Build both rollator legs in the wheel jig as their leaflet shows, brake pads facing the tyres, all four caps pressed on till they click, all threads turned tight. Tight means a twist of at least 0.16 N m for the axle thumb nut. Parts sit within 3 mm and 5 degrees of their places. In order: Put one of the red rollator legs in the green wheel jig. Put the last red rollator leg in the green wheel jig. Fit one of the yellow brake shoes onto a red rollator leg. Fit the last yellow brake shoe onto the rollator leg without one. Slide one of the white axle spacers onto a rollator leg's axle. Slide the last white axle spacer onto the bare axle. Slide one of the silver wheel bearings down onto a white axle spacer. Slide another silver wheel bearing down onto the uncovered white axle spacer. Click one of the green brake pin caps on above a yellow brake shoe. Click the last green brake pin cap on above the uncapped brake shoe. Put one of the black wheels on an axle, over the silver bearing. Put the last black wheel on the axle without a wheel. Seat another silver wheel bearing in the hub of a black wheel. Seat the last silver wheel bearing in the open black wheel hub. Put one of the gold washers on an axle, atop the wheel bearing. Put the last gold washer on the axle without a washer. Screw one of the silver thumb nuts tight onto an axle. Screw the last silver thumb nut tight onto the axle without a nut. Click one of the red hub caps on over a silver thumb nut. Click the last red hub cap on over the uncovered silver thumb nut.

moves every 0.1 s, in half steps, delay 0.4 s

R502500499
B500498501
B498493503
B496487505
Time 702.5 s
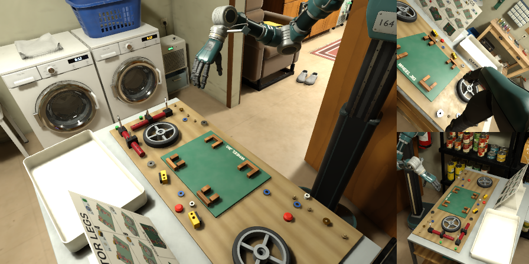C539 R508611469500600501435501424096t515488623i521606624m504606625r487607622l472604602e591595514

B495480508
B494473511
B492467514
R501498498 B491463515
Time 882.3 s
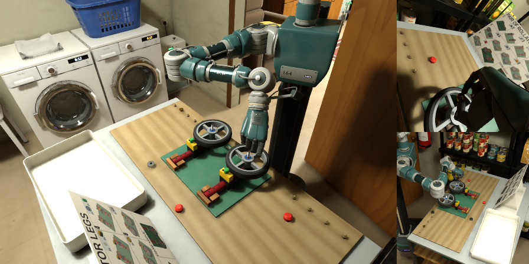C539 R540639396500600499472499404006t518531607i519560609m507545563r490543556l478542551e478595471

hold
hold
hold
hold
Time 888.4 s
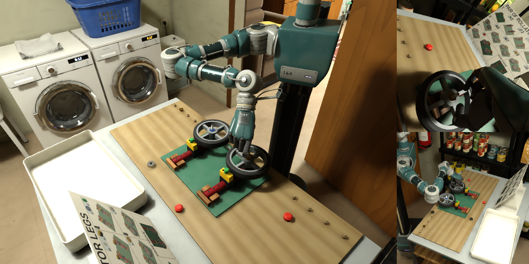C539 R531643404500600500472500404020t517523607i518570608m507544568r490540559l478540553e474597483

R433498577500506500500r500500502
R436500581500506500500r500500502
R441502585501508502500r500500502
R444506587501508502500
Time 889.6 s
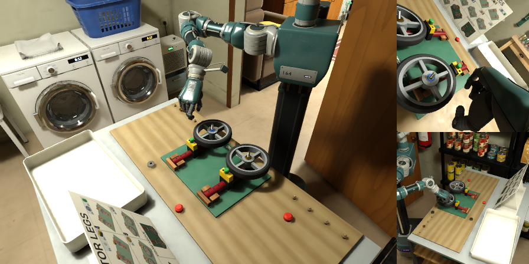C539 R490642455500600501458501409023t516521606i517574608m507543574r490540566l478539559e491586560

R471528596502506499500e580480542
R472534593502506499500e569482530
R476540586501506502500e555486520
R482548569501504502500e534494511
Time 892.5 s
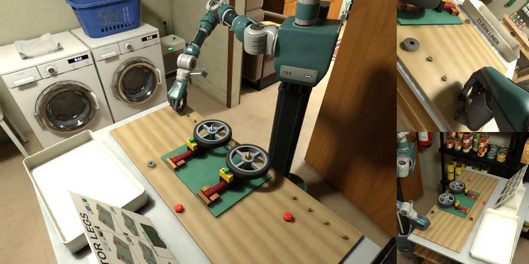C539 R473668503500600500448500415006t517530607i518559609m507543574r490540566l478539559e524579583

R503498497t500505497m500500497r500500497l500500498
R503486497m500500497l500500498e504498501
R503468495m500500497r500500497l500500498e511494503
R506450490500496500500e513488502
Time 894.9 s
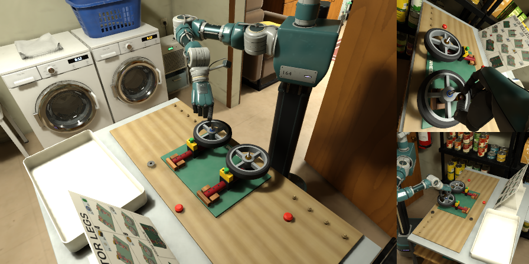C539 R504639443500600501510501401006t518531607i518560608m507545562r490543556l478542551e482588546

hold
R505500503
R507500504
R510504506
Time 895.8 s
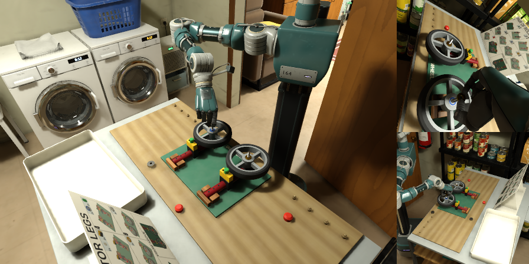C539 R506642440500600501511500401006t518531607i518560608m507545562r490543556l478542551e480589542

R504510501
R504510501
R504510501
R504510499
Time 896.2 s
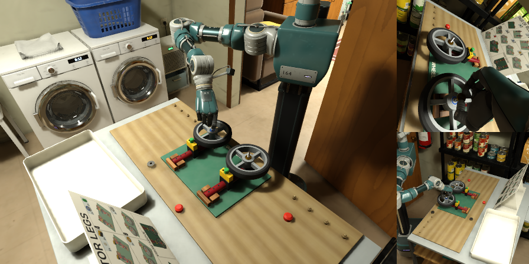C539 R506644440500600501511501401006t518531607i518560608m507545562r490543556l478542551e480589542

R504510499
R504510501
R502510501
R502510501
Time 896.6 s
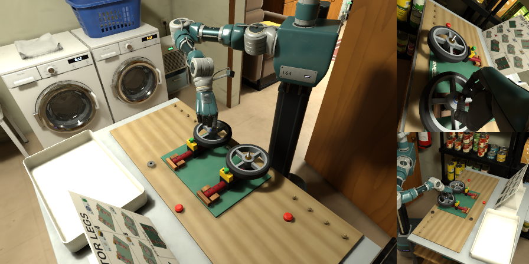C539 R506647440500600501511501401006t518531607i518560608m507545562r490543556l478542551e480590542

R504510501
R504508499
R504506499
hold
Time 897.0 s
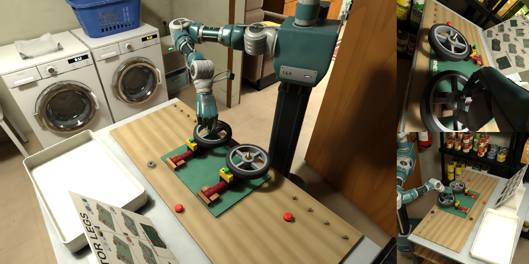C539 R506649440500600501511500401006t518531607i518560608m507545562r490543556l478542551e480590542

hold
R502500501t499504498i501494497
R502498501t500501499i501498499
R502496501t500499500i500501500
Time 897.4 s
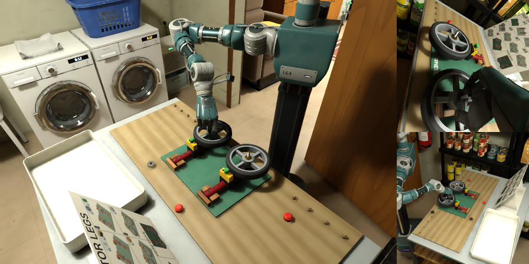C539 R506651440500600501511500401006t518531607i518560608m507545562r490543556l478542551e479590541

R502494501t500498500
R504488501t500497500i499502500
R504480501t500495500i499506500m500499503r500499502l500499502
R504470499t499490501i498511500m500498507r500499504
R502464499t499492499i499511499m500498508r500497505l501498505
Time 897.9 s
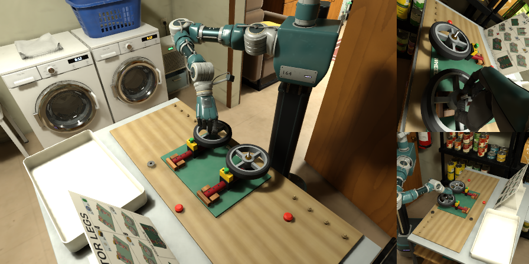C539 R506651440500600501511501401006t518531607i518560608m507545562r490543556l478542551e479590542

R502474501t499495499m500499507r500499506l501497504
Rm500500505l501498505
Rr500500504l501499504
Rm500501502l500500503
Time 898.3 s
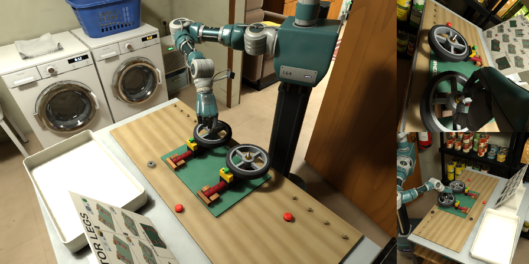C539 R506648440500600500511500401012t518527607i517564608m507544564r490542557l478542552e480590542

Rl500500501
Rt500498504i500503506m499500505
Rt502490513i501513515m499502521
Rt500479517i503525516m498523542r500500501
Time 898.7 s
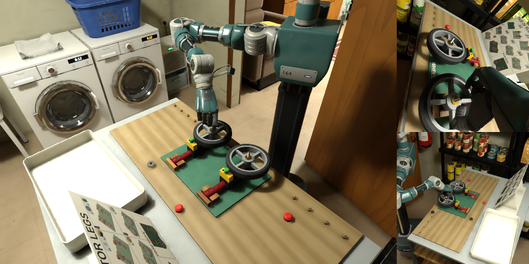C539 R506644440500600501511500401023t516521606i517573607m507543573r490540564l479539558e480589543

Rt499472513i505526510m500555545
Rt499477505i506518503m501554530l500500501
Rt499488500m502537510
Rt499495499i503502500m501519501
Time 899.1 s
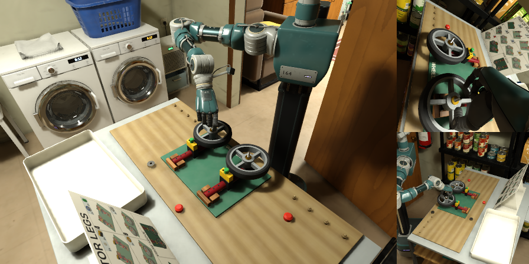C539 R506644440500600501511501401033t518515615i517582619m506543587r490540565l478539559e480589543

Rm500509500
R499498498t499502501i501497501m500497500
R483490490498496501500t499509501i500491501m500490499
R462484484500488500500t500514501i500486501m500490499
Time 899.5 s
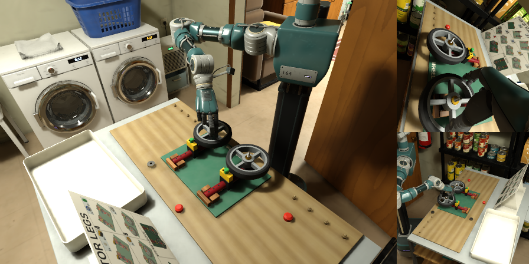C539 R506644440500600501511501401096t516489624i523604625m506599626r490540566l478539560e480589543

R439488474500480500500t500513501i500489500m500489500
R420494467500474500500i500491499m500488500
R411498465500468500500i500490500m500488500
R413500464498464501500t500501498i500489500m500489500
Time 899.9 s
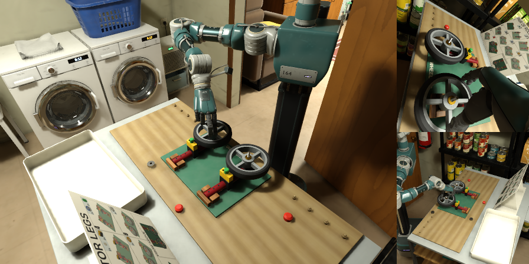C539 R503642439500600500513500401091t515492624i524598626m506597625r490540566l478539560e480589542

R415506466499462502500t500507499i500495500m500495500e480512443
R417510465501462502500t500509500i500495500m500496500
R417512465501462502500t500506500i500499500m500499500
R418520467499462502500t500502500i500495500m500496500r500500499l501500499
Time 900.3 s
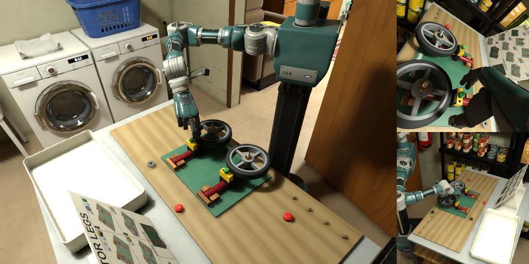C539 R486642432501600501533500406065t515504625i524585626m506584625r490540566l478539560e477591536

R414530466499462502500i500499500m500499500r500501500l501500500
R415538466501464502500t500501500
R432548472501472502500t500507499i500498499m500498499r500500499l500500499
R451554481501478502500t500502500i500501500m500501500r500499500l500501500
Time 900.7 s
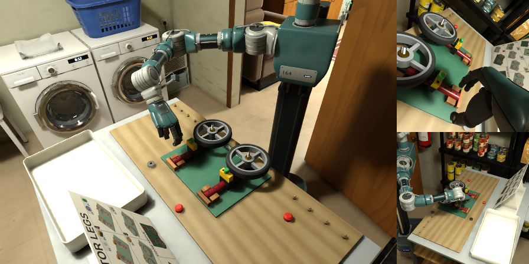C539 R470644425501600501555500417053t515511625i524579626m506579625r490540566l478539560e473595522

R473550491t500502500i500499500m501500500l500501500
R491538496501496502500i500502500m500502500r500500501l500500501
R499522502i500501500m500501500
hold
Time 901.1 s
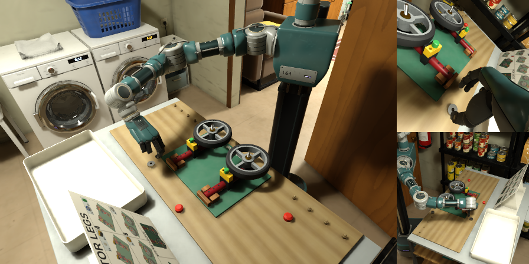C539 R451654417501600500576499435047t515515624i524577625m506577625r490540566l479539559e472600501

R502498499499500502500
hold
R504500501t500503500i500497500m500498500
R502508501t500505500i500495500m500495500
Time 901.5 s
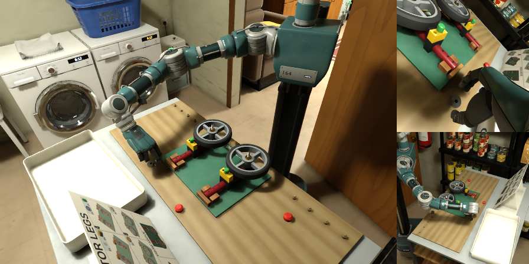C539 R448661416501600501578499437048t515515625i524578625m506578625r490540566l479539560e473604494

R502518499t500505500i500495500e501500487
R503522497t500505500i500495500m500495500e502504487
R502520499501500502500t500505500i500495500m500495500
R502514501i500495500
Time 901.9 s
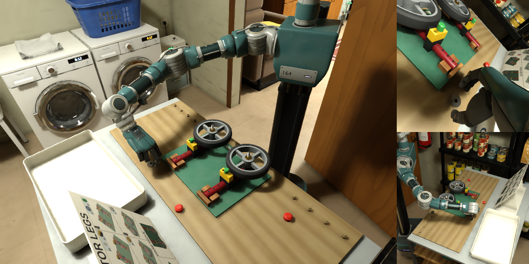C539 R448661416500600500578500438046t515516625i524577625m506577625r490540566l479539560e473604495

R502506501t500504500i500495500m500496500
Rt500505500i500495500m500496500
Rt500505500i500495500m500496500
Rt499505500i500495500m500496500
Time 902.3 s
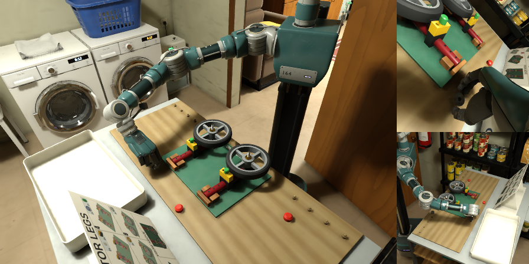C539 R448666416500600501578500438034t515522625i524571625m506571625r490540566l479539560e473605493

Rt499505500i500495500m500496500
Rt500500499i499500500m500496501
Rt500502499i500498499m501500500
Rt501510497i499495498m500497498r500500499l500500499
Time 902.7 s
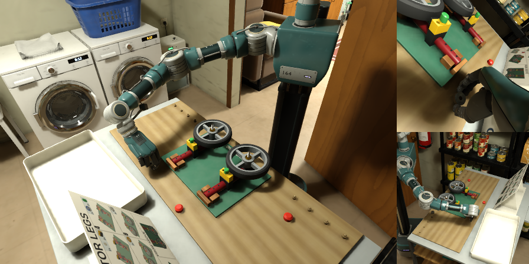C539 R448666416500600500578500438025t516526625i524565625m506567625r490540566l479539560e474605493

Rt502518496i499491498m500495497r500500497l501500497
Rt502520495i498490498m499492497
Ri498490497r500500497
Rr500500497l501500497
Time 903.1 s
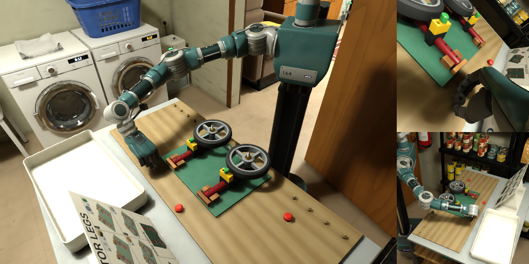C539 R448666416500600500578500438023t515526624i524564625m507564626r490540566l479539560e474605493

Rt502519494i499489496r500500497
Rm500492497r500500497
R504492501r500500497l500500498
R504478501500498500500t502518495i498491498l500500498
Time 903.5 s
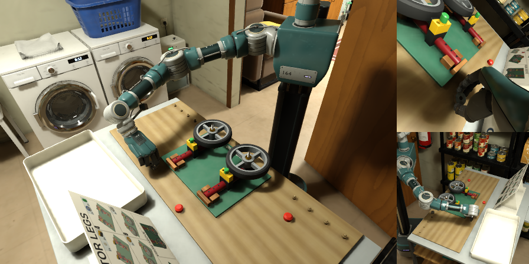C539 R448666416500600500578500438020t515529624i524563626m506564625r490540563l479539557e474605493

R506458500500494500500t502514496i498493498m500494497r500501497l500500498
R516440499500484500500l500501498
R534430496500474500500
R556426492500464500500r499501499
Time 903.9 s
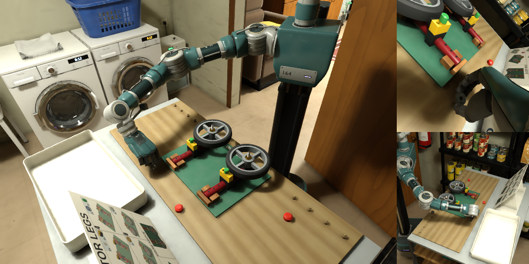C539 R448666416500600500578500438019t515529624i525562625m506564625r491540560l479539554e473605493

R576430489500454500500e501476481
R589440485500446500500t502516496m499493498r499501499l500501499e503476472
R596452485502442499500t502518495i498491497m499492497r500502499
R601462484502438499500t502520494i498490497m499491497
